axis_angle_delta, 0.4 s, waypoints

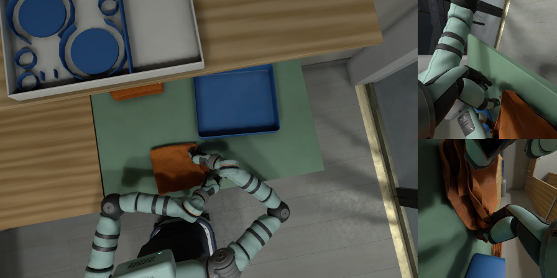R 602 -204 26, 64 11 -76, 0 99 14, 0, tips 16 36 102, 18 50 105, 3 48 104. L 470 -238 54, 57 6 -82, 0 100 7, 31, tips 12 -18 105, 18 -61 105, 3 -61 105. Base. Camera 505 -238 1244, 11 -2 -99, -18 -98 0

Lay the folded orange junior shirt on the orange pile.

right position: 0.0 0.0 -0.1; rotation: -0.87 0.09 -0.49 0.1; gripper: 0.0; thumb: 0.2 2.8 -1.7; index: -0.1 -2.2 -1.1; middle: 0.1 -1.1 -0.6
left position: 0.1 0.7 1.0; rotation: -0.99 -0.15 0.01 1.5; gripper: 3.9; thumb: 0.0 0.4 0.0; index: 0.0 -0.5 0.0; middle: 0.0 -0.4 0.0
base: 0.0 0.0 0.0
